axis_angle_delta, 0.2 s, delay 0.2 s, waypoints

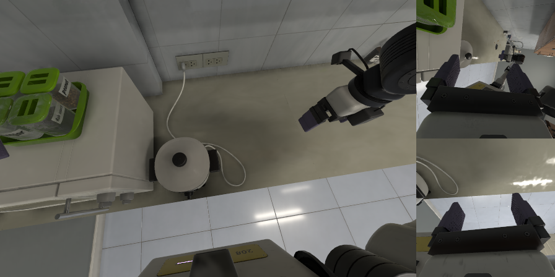R 349 -326 1119, 0 0 -100, 12 -99 0, 94. L 323 277 1276, 49 -71 -50, 2 -57 82, 94. Base. Camera 216 -7 1432, 36 -5 -93, -14 -99 0

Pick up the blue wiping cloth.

right position: -0.1 -0.1 0.0; rotation: 0.93 0.30 -0.23 0.5
left position: 0.0 -0.1 -0.1; rotation: 0.74 -0.33 -0.58 0.3
base: 0.1 -16.9 0.1
